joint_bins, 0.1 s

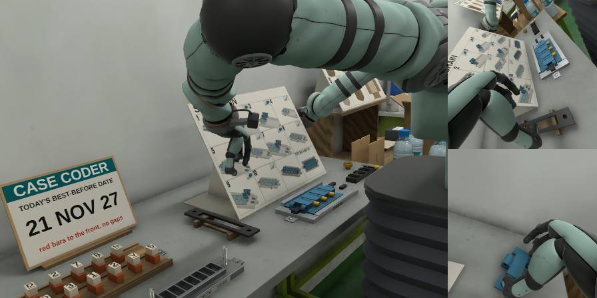R joints 76 57 -105 72 67 -14 88, 623 -286 38, 10 41 -91, 97 -25 0, 42, tips 13 2 99, 13 77 100, 5 36 63. L joints 44 97 -55 127 125 -46 -30, 351 271 152, 0 0 -100, -34 94 -1, 33, tips 13 -8 92, 13 -71 92, 5 -37 62. Torso joints 310. Base. Camera -141 850 395, 66 -71 -25, -74 -67 -5

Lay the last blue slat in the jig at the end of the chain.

125 126 128 124 127 131 126 112 128 132 123 128 123 122 128 128 128 128 128 128 128 128 128 128 106 128 128 128 128 128 128 128 128 128 128 128 128 128
